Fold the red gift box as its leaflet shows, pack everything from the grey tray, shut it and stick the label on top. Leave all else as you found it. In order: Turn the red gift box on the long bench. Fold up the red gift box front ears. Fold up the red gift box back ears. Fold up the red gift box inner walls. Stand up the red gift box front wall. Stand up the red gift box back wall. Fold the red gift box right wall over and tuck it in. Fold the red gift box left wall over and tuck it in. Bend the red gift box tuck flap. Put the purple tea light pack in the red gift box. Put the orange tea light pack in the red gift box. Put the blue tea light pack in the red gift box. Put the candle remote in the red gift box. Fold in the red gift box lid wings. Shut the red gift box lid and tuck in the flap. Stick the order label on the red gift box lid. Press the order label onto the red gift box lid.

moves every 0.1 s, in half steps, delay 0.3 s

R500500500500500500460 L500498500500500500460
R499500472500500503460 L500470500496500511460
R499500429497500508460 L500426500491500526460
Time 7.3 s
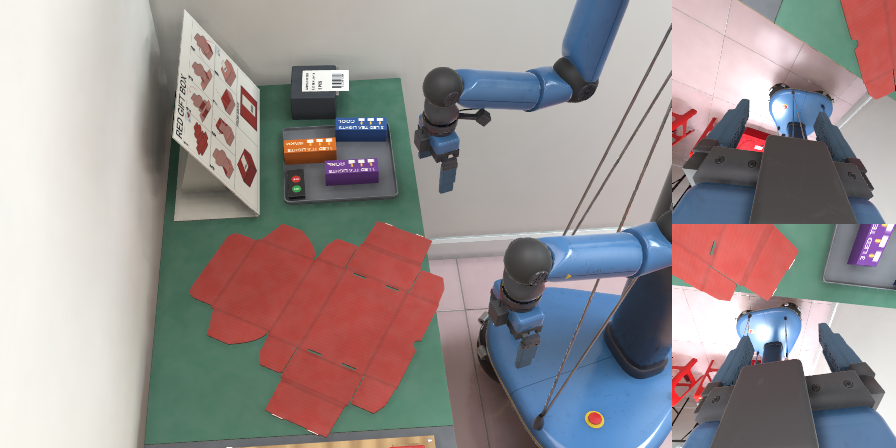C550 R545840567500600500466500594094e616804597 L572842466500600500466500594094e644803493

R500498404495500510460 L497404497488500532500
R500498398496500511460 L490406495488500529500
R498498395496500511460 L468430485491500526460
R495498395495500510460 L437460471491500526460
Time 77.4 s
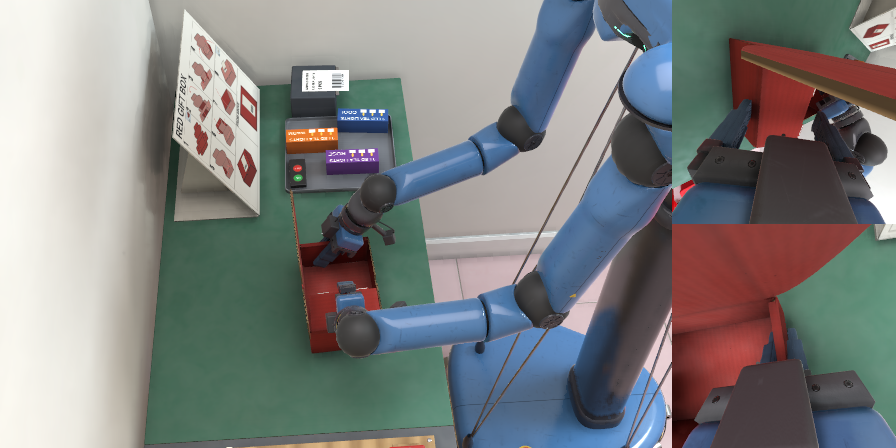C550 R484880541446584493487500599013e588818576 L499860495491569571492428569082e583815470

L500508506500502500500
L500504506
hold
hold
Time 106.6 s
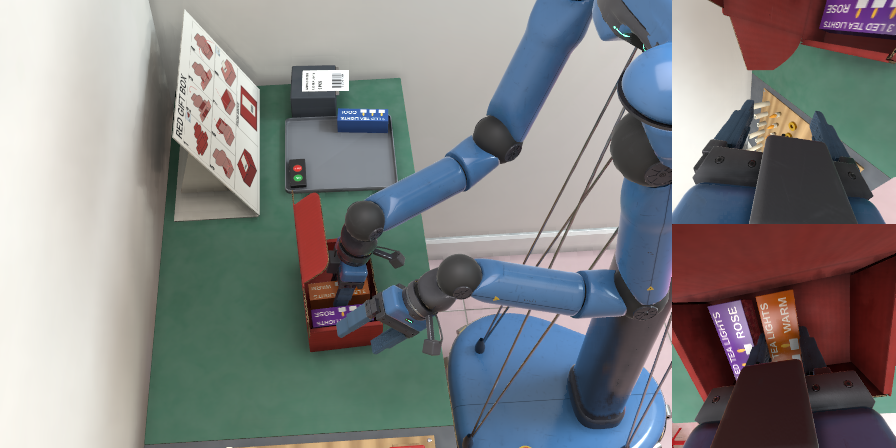C550 R494877516476597497488500599041e574812563 L503841467426567491566574508082e625817475

hold
hold
hold
hold
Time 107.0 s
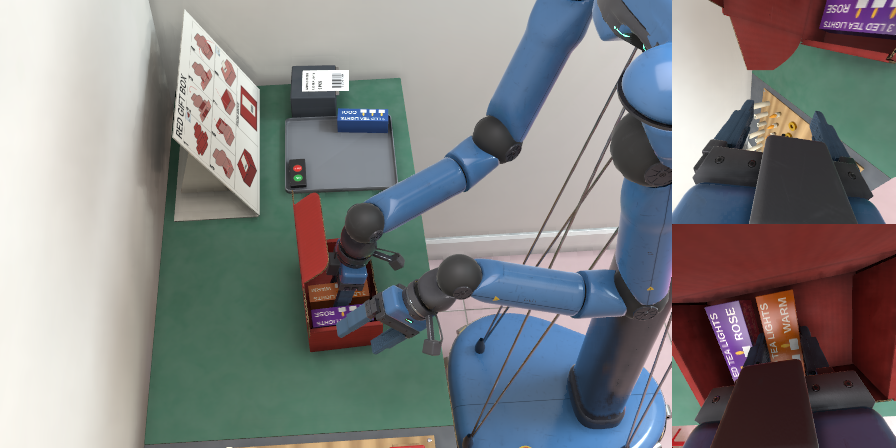C550 R494878516476597497488500599050e574812563 L503841467426567491566574508082e625817475

R503450500
R504406504
R506406524
R507428550
R507454580
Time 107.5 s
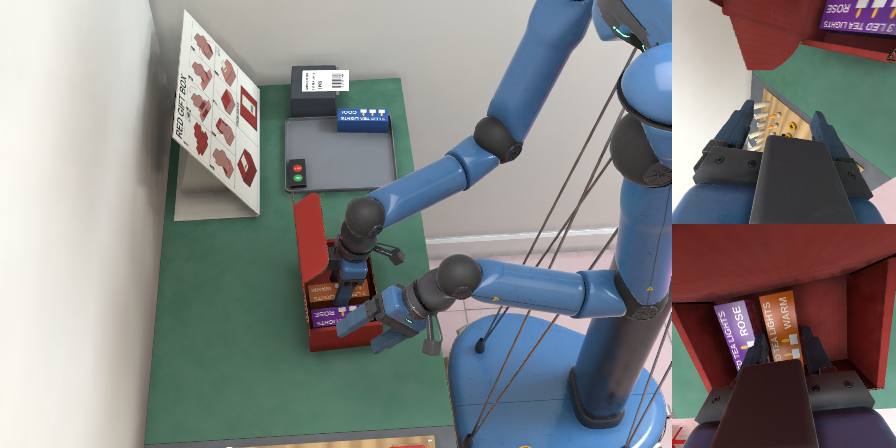C550 R494871516476597497488500599050e574812563 L503841467426567491566574508082e625817475

R508478602501502499500
R513490611501504499500
R517496613500504500514
R520498613500504500500
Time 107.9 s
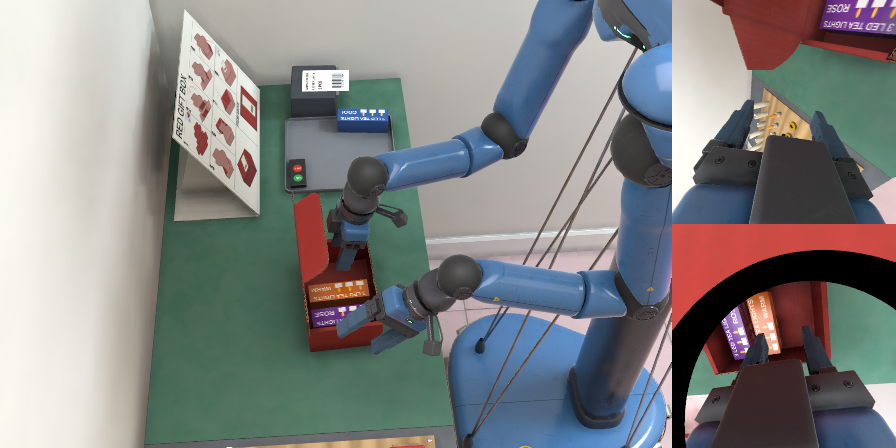C550 R496857530476597497488500599050e578814568 L503841467426567491566575508082e625817475

R522498612501504499500
R522500612503506500500
R520500613501506501500
R517502613500504500500
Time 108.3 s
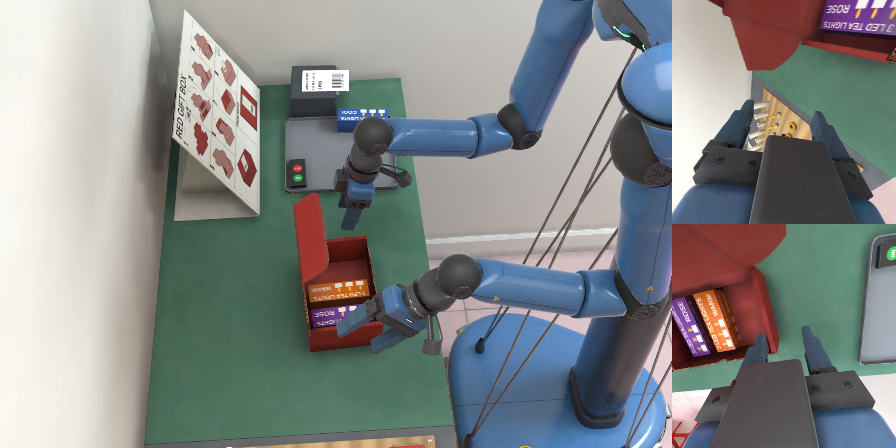C550 R500856557477597497491501600056e589818579 L503841467426567491566575508082e625817475

R514502613501504499500
R514504613501506499500
R513502614503506500500
R514502613503506500500
